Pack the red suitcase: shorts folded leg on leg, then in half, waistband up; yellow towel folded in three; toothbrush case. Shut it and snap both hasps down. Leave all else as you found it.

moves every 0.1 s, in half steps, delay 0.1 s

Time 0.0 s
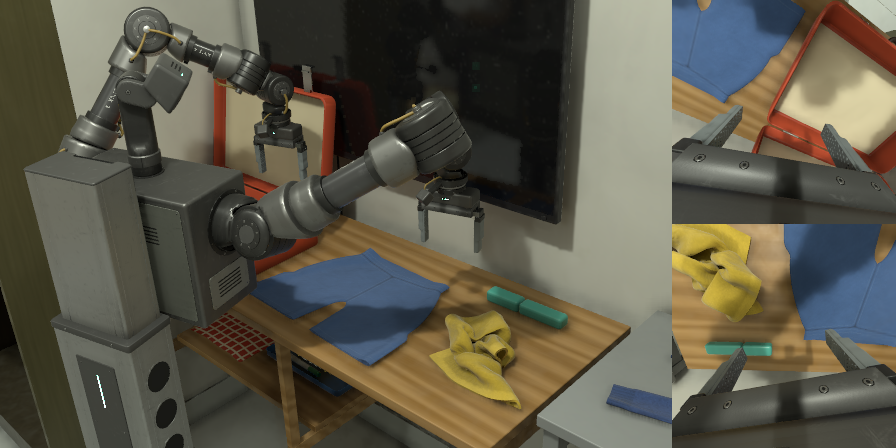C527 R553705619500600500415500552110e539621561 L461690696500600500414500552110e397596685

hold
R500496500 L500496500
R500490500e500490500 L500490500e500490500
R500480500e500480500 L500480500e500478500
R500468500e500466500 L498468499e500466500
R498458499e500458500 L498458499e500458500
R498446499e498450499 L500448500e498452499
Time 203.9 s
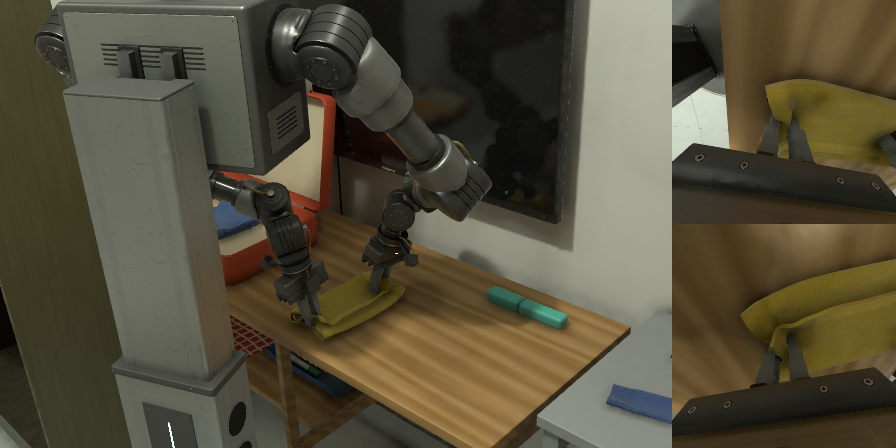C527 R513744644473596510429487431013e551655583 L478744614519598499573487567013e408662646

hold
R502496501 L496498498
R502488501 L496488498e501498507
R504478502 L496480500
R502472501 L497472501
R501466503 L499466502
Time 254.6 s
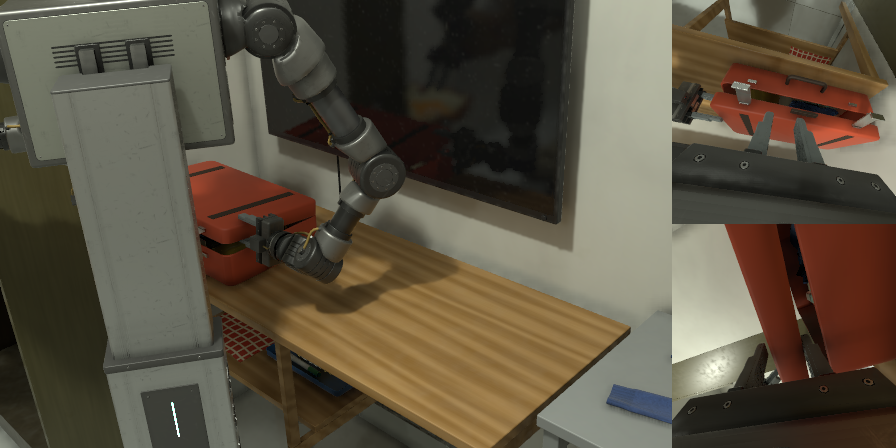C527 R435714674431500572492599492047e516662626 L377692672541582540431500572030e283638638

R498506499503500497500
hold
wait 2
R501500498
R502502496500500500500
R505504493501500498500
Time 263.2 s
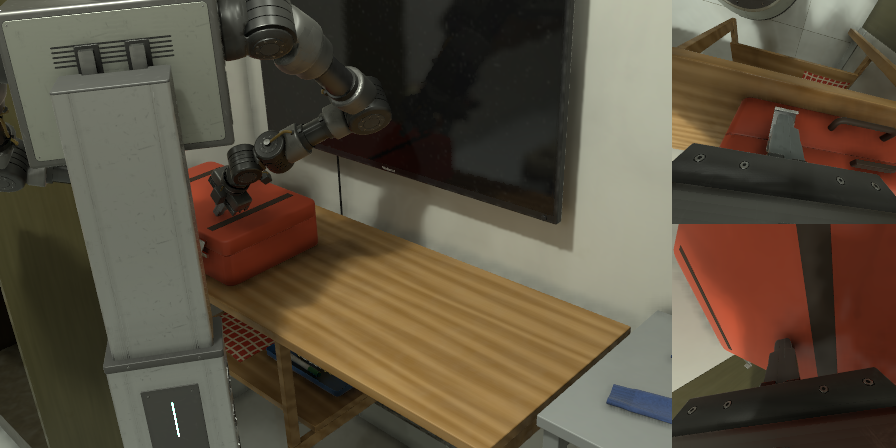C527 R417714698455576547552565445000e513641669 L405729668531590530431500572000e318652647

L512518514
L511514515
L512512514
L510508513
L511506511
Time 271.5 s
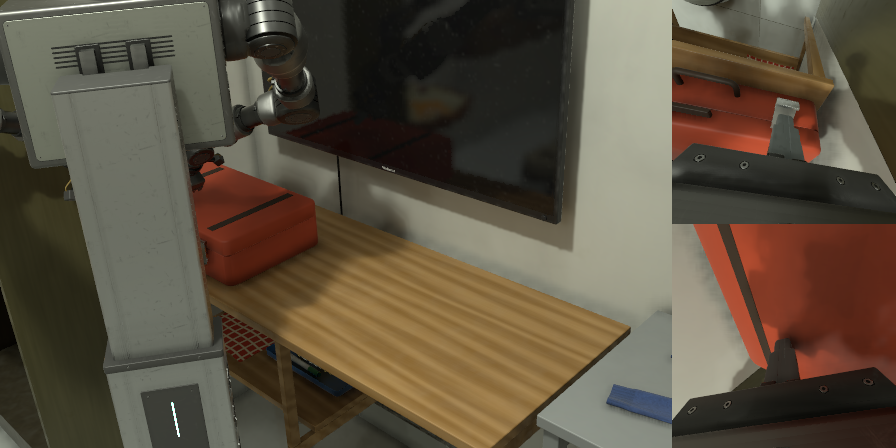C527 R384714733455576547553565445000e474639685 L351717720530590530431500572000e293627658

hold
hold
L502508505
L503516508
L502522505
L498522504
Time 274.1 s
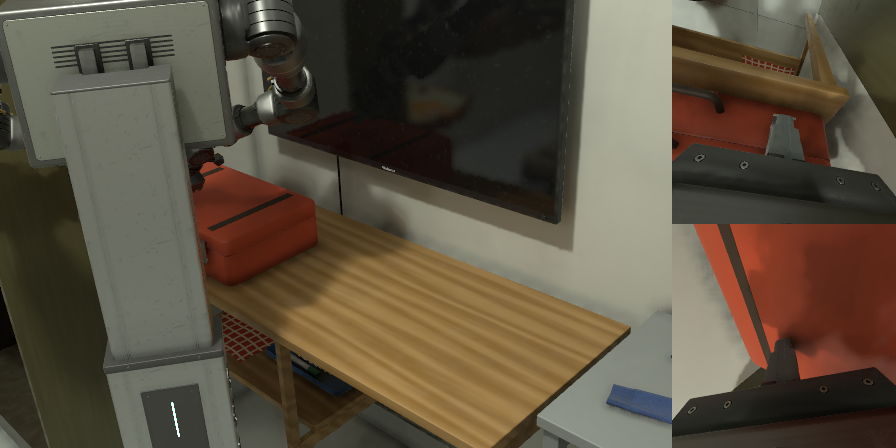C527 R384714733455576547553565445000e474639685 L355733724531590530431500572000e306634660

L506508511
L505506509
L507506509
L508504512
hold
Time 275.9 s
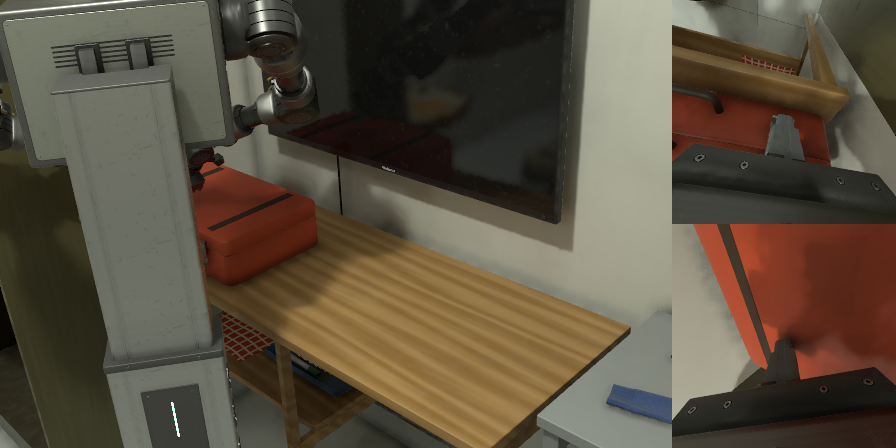C527 R384714733455576547553565445000e474639685 L355733724530591530431500572000e307635660

L498504504500500500540
L498504504500500500530
hold
hold
hold
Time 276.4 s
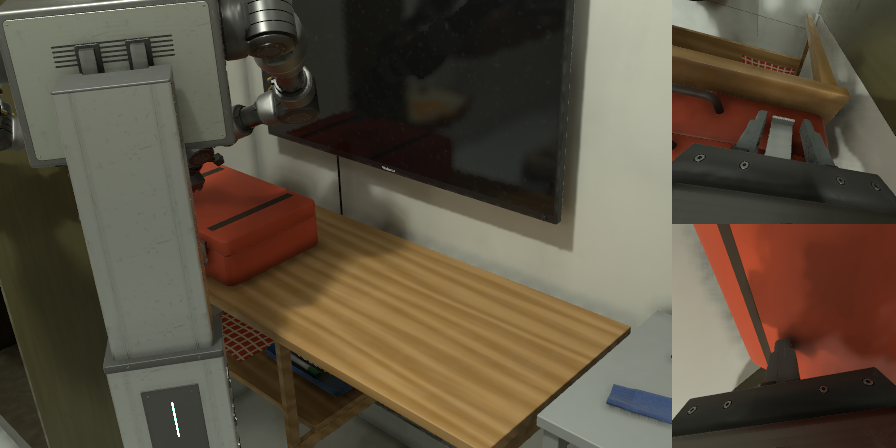C527 R384714733455576547553565445000e474639685 L355733724530591530431500572047e307635660

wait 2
L502506505
L505510509
L508516512
L507516514
L504512510
L502506505
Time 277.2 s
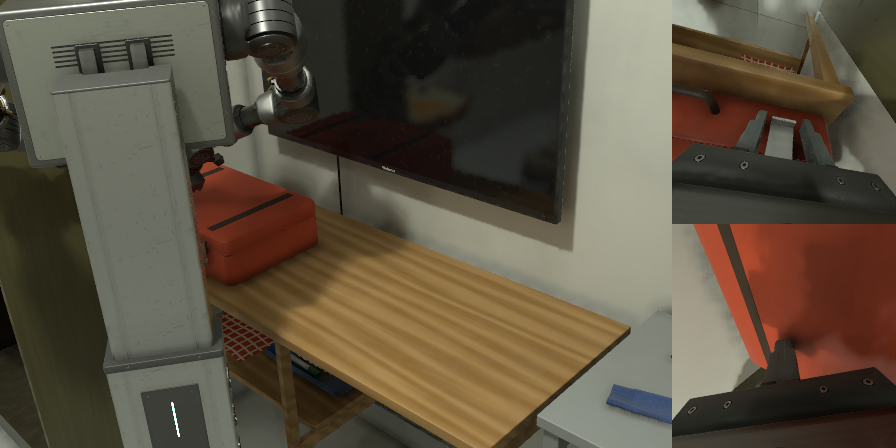C527 R384714733455576547553565445000e474639685 L357735726531590530431500572047e312636661

hold
hold
hold
L498504504500500500497
L498504504500500500496
hold
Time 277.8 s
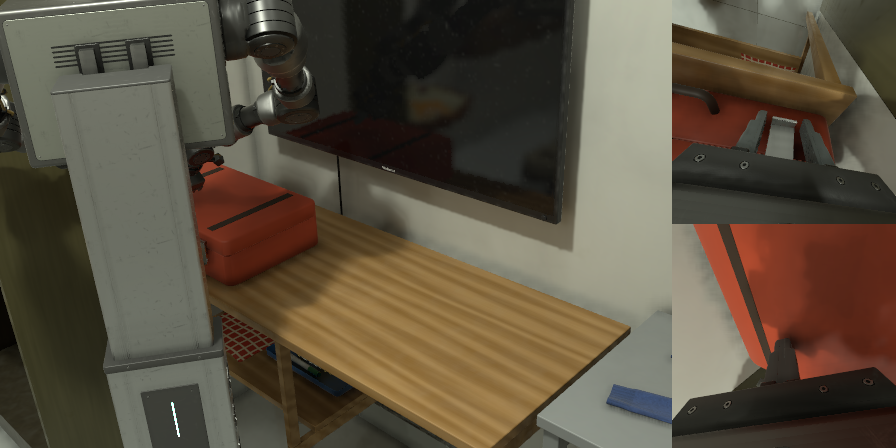C527 R384714733455576547553565445000e474639685 L357735726530590530431500572043e312636661

L498502504498500499497
hold
L498502504500500500497
hold
L497504501500500500497
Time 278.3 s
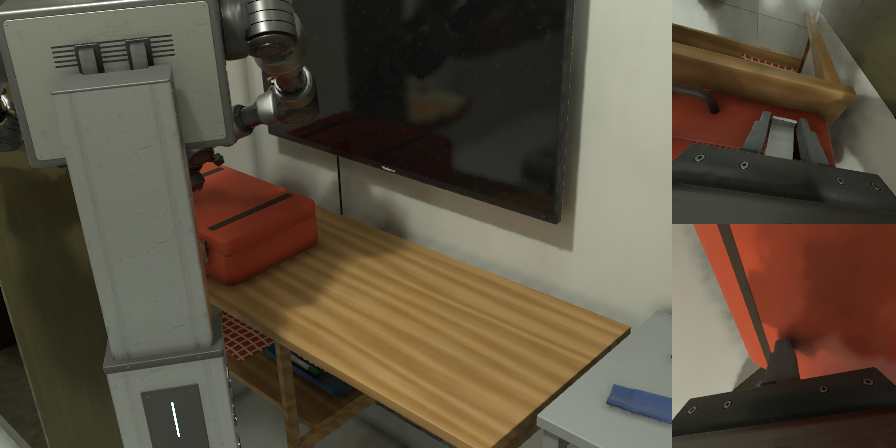C527 R384714733455576547553565445000e474639685 L357735726531591530431500572037e312636661

hold
L498502504498500499497
L498502504
hold
hold
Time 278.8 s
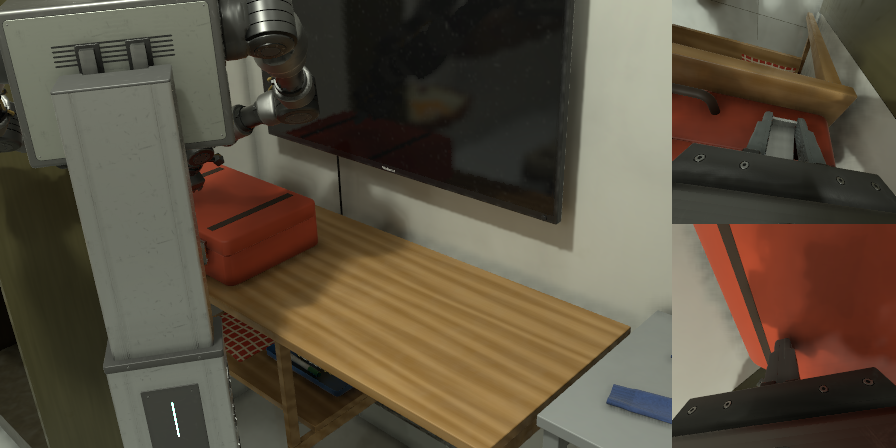C527 R384714733455576547553565445000e474639685 L357735726531591529431500572032e312636661

hold
L497502503
L495502502
L494502499
L492504499
L490504498
L490504498
L490504498
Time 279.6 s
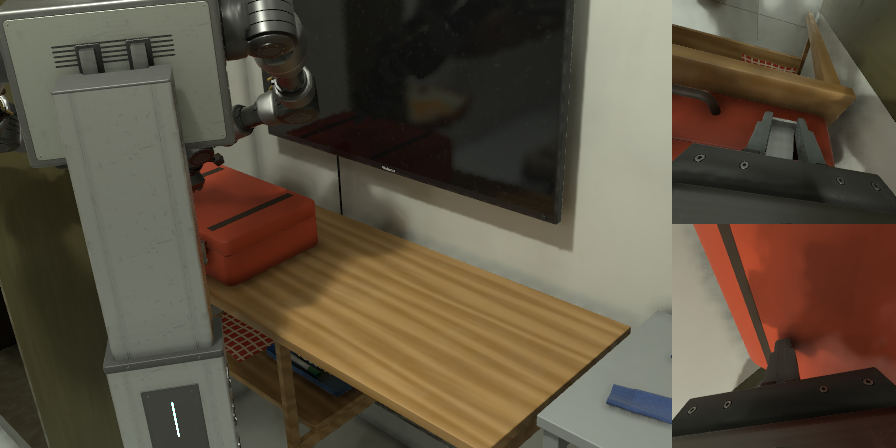C527 R384714733455576547553565445000e474639685 L356735725531590529431500572032e310636661

L492504499
L492504499
hold
hold
hold
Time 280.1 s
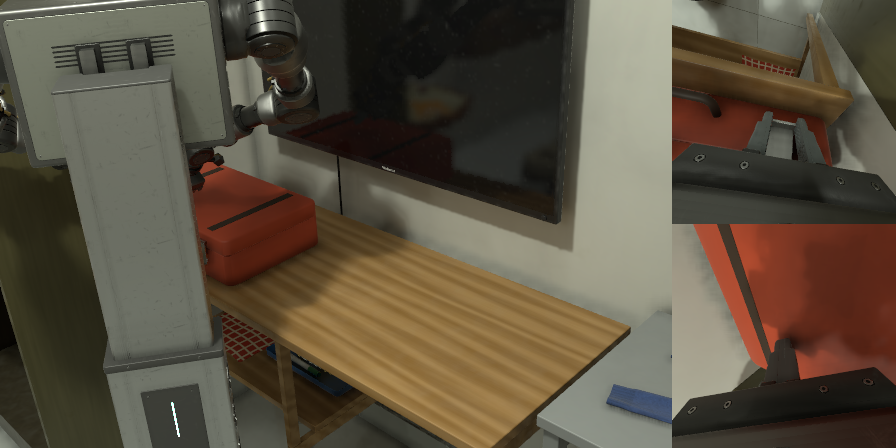C527 R384714733455576547553565445000e474639685 L356735724531590529431500572032e309636660

L495504502500500500516
hold
hold
hold
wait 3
R496510505498500499540 L495500496
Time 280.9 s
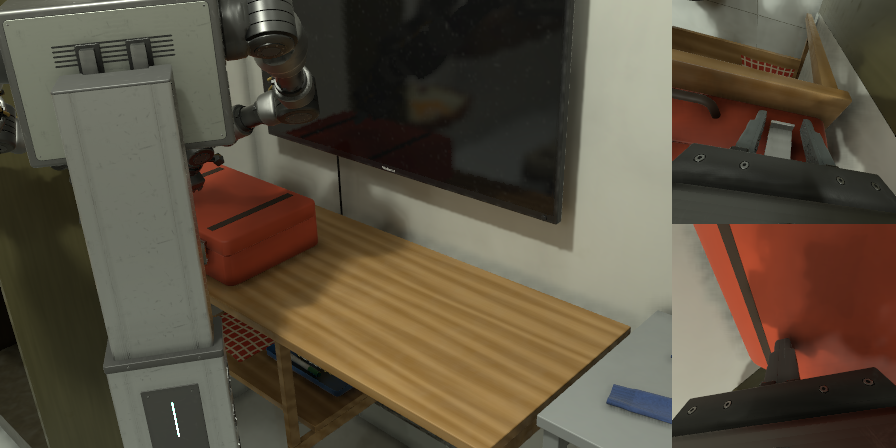C527 R384714733455576547553565445000e474639685 L355735724531590530431500572048e309636660

R498506504498500499540 L491494490
R498502504498500499540 L485490485
R503502499499500497540 L484486480
R510504491499500497540 L485484474
R518504484497500497540 L491482470
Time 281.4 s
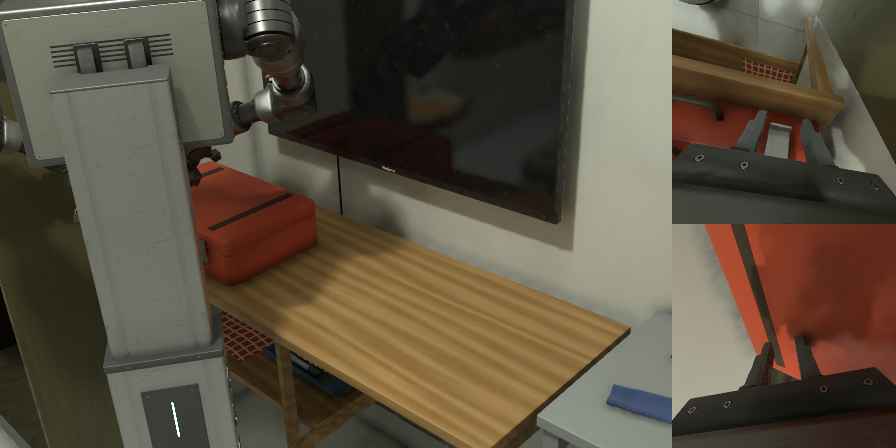C527 R381710736454575548552567446043e474637686 L351733720531590530431500572048e302635657

R527508477495500496537 L500480470
R533514473 L507478468e469490491
R533516473 L516478463
R531510478 L521478457
R528504481 L527478451
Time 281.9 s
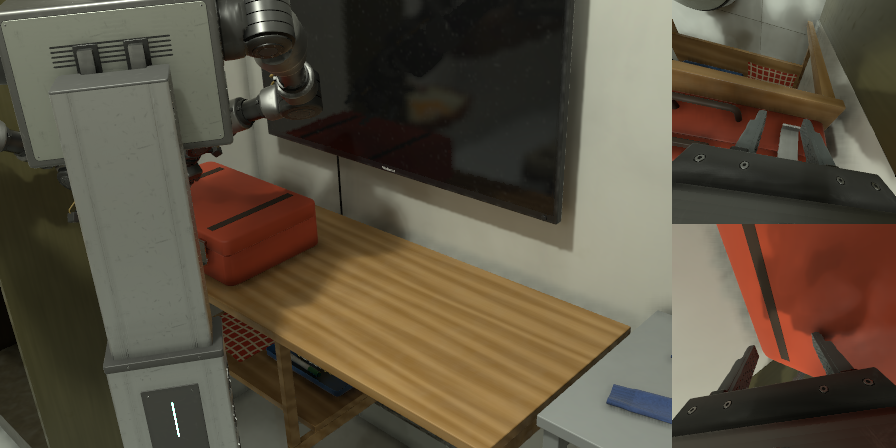C527 R384706733453574548551567446077e478637686 L353728712531590530431500572048e294633654

R522496485 L532480446
R518488488497500497500 L537484444
R513480490 L543490444
R512478492 L547494446
R510478491 L546498448e509514495
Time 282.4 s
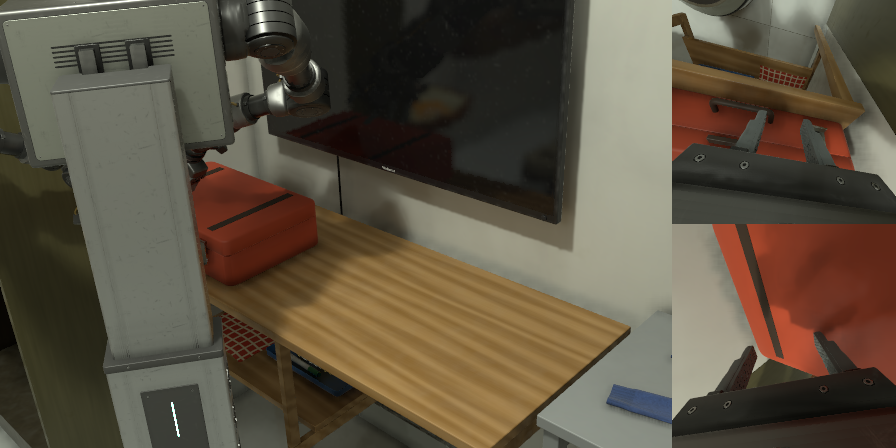C527 R388704731455576547553565445080e482636686 L362725700531590530431500572048e291635650

R511478494500500500500 L549500447
R514478493 L551500448
R518478493 L554502445
R519478491502500501500 L553502447
R517478490 L554500445
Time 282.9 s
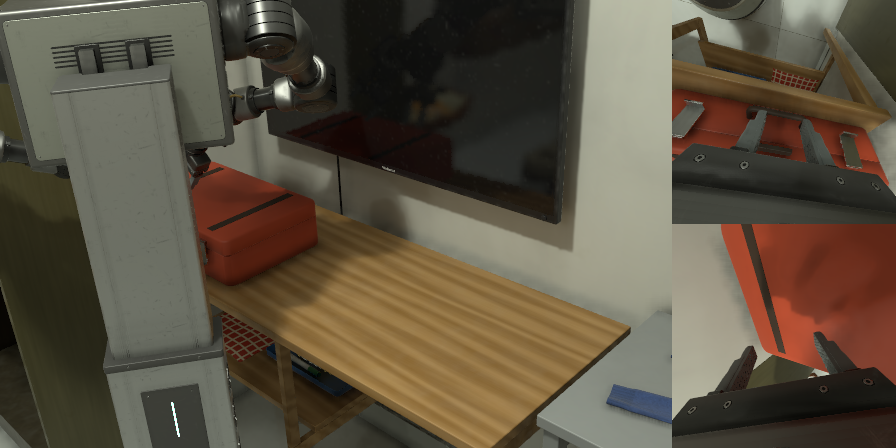C527 R391699729455576547553565445080e485634687 L373725688531590529431500572048e294639649

R517480490 L551500446
R517480492 L551500446e528520497
R517482490 L550502449
R519482491 L553506451
R520484489 L553514451
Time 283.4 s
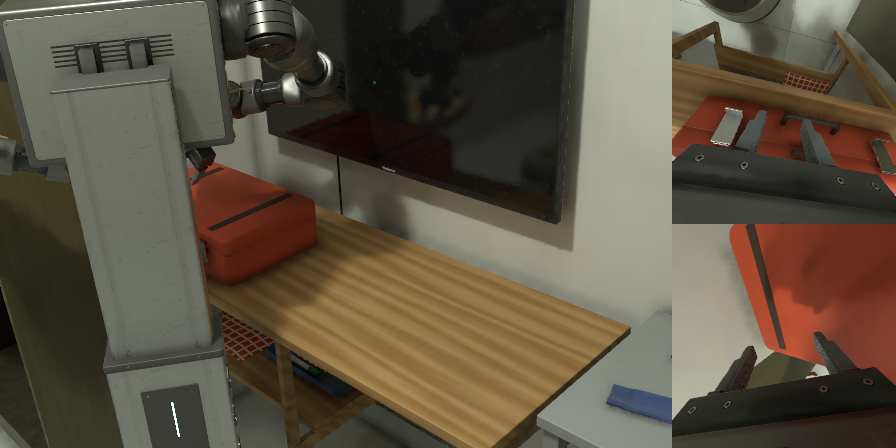C527 R395694727455576547553566446080e492632687 L386725675531591529431500572048e301646647

R519482491501500503500 L556518454
R517484490 L555520458
R517486490 L551522467
R517488490e519488502 L542522479e542518498
R518488493 L535524489
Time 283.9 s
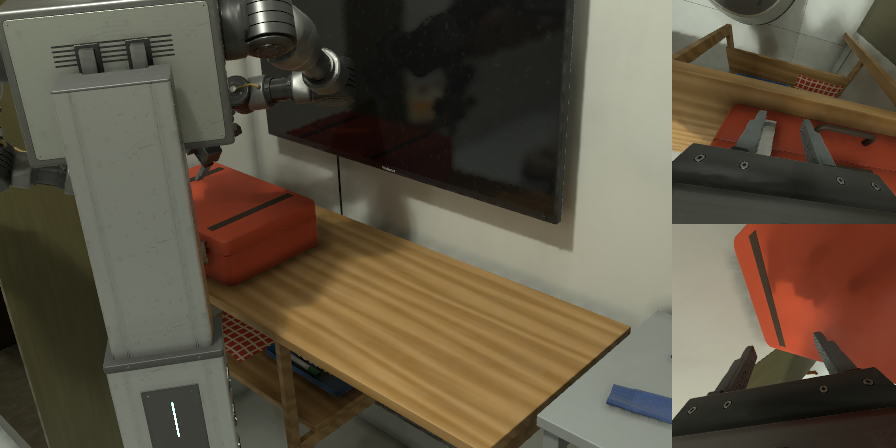C527 R400690725454575548552566446080e497630686 L398730666531591529431500572048e311652644

R517488492 L532522501
R517490492 L530520511
R515490491 L529516519
R514492493 L528514521
R512494492502500501500 L524510521
